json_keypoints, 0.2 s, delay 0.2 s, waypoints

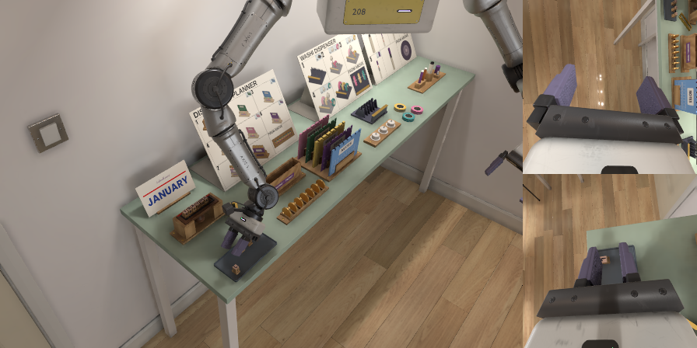R 443 -425 86, 58 -53 -62, -68 -73 -1, 29. L 442 286 299, 28 -67 -68, -82 -54 19, 94. Camera 1208 -382 1024, -75 4 -66, 5 100 0
{"right": {"points": [373.9, -361.2, 159.9, 459.8, -407.2, 85.7, 426.5, -443.0, 85.4]}, "left": {"points": [408.4, 366.9, 380.9, 395.8, 255.5, 309.6, 489.1, 317.2, 287.9]}}

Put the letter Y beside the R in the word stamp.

{"right": {"points": [395.4, -352.7, 145.0, 481.2, -398.7, 70.8, 447.8, -434.5, 70.4]}, "left": {"points": [408.3, 366.8, 381.0, 395.6, 255.4, 309.8, 489.0, 317.0, 288.0]}}
